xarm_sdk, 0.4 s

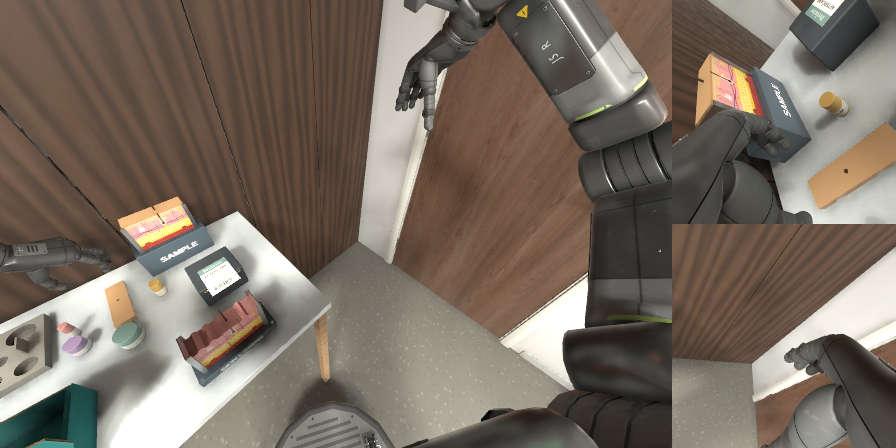R 524 -293 1283, 0 0 -100, 100 0 0, 96, tips 15 -12 123, 21 106 124, 4 106 125, -13 107 122, -28 104 102. L 532 505 962, 18 11 -98, -51 86 0, 66, tips 15 -7 124, 24 -87 125, 6 -88 125, -10 -40 66, -21 -39 60. Base. Camera 81 -19 1432, 71 -18 -68, -24 -97 0
right.set_servo_cartesian([523.6, -293.3, 1282.9, -180.0, 0.0, 90.0])
right.set_gripper_position(850)
right.move_thumb(14.9, -12.0, 123.1)
right.move_index(21.1, 105.6, 124.2)
right.move_middle(3.9, 106.3, 125.3)
right.move_ring(-12.5, 106.7, 121.6)
right.move_little(-28.1, 104.4, 102.2)
left.set_servo_cartesian([531.6, 505.0, 961.9, 179.9, 12.2, -149.2])
left.set_gripper_position(583)
left.move_thumb(14.9, -6.5, 124.2)
left.move_index(24.0, -87.1, 125.4)
left.move_middle(6.1, -87.6, 125.0)
left.move_ring(-9.8, -40.3, 66.0)
left.move_little(-21.0, -39.2, 59.7)
base.move(0.0, 0.0, 0.0)

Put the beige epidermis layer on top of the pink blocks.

right.set_servo_cartesian([523.8, -293.2, 1282.8, -180.0, -0.1, 90.0])
left.set_servo_cartesian([522.7, 496.0, 935.2, 179.9, 12.2, -149.1])
left.set_gripper_position(504)
left.move_thumb(14.9, -9.1, 124.2)
left.move_index(24.0, -84.3, 125.4)
left.move_middle(6.1, -84.5, 125.1)
left.move_ring(-10.8, -40.2, 66.0)
left.move_little(-21.0, -38.2, 59.7)
